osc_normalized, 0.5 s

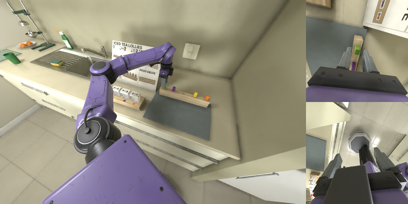R 327 -233 319, 0 0 -100, -57 -82 0, 94. L 536 398 114, 0 0 -100, 91 41 0, 32. Head 46 50. Camera 103 56 563, 44 47 -77, 72 -69 0

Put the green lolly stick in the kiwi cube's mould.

[0.000, 0.000, 0.000, 0.000, 0.000, 0.000, -1.00, 0.002, -0.001, -0.085, 0.000, 0.000, 0.000, 0.32, 0.000, 0.000]
